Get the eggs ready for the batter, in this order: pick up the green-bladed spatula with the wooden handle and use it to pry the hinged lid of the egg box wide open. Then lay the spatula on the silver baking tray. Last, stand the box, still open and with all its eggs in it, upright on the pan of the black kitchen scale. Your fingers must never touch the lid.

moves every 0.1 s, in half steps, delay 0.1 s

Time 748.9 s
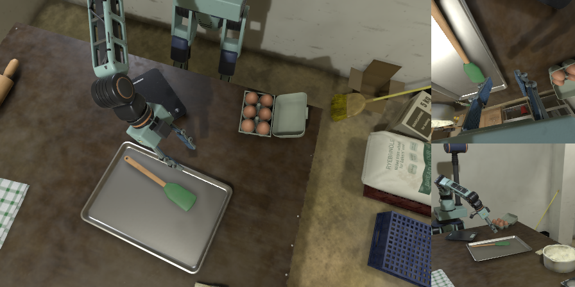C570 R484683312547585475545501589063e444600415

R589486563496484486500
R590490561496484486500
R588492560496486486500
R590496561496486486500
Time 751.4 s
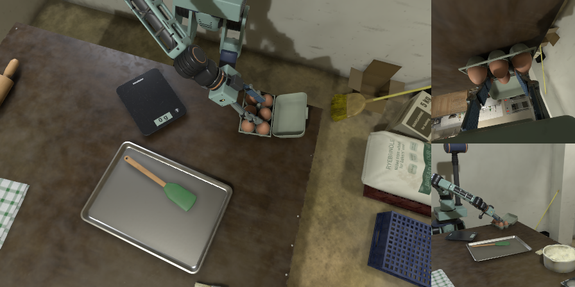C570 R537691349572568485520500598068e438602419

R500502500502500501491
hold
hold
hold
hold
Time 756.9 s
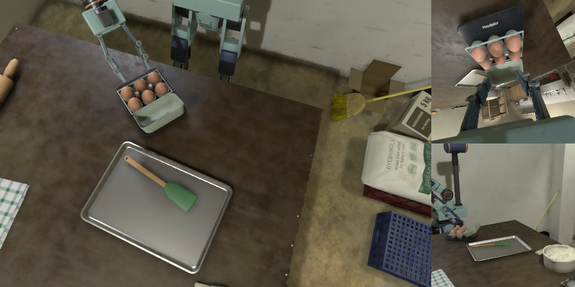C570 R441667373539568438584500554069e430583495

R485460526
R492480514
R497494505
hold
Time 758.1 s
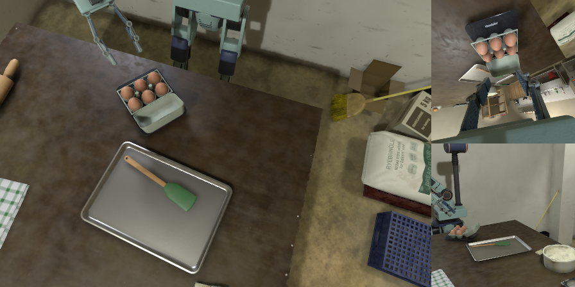C570 R438657378540568438584500554069e434581501

hold
hold
hold
hold
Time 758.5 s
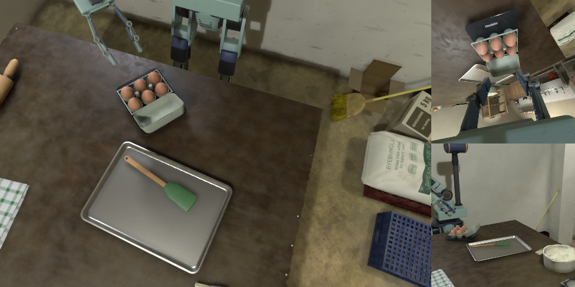C570 R438657378540568438584500554069e434581501

done
